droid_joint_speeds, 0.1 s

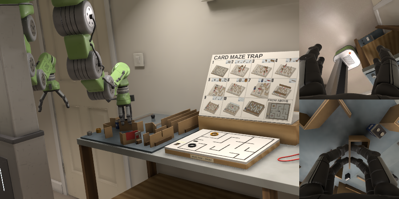R joints -32 12 29 61 135 127 127, 488 59 55, 0 0 -100, 77 64 0, 0, tips 18 -5 146, 18 8 146, -18 7 145, -18 -6 145. L joints 46 -28 79 59 125 141 -135, 341 468 137, 0 0 -100, 83 -55 0, 126, tips 18 74 147, 18 -74 147, -18 -74 147, -18 74 147. Torso joints 781. Base. Camera -624 -1189 462, 71 68 -18, 68 -73 -10

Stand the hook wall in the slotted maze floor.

[0.00, -0.07, 0.26, 0.04, -0.24, 0.37, -0.24, 1.00, 0.000, 0.000, 0.000, 0.000, 0.000, 0.000, 0.000, 0.000, 0.000, 0.000, 0.000, 0.000, 0.00, 0.00, 0.00, 0.00, 0.00, 0.00, 0.00, 0.00, 0.000, 0.000, 0.000, 0.000, 0.000, 0.000, 0.000, 0.000, 0.000, 0.000, 0.000, 0.000, 0.000, 0.000, 0.000, 0.00]
